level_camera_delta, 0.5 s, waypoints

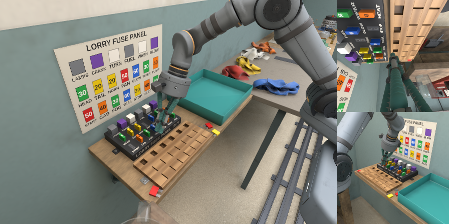R -15 448 484, -26 92 -29, 96 27 0, 2. Base. Camera 542, 2 61 79, 100 -3 0

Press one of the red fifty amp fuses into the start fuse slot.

R494507385510565468500 B500500500
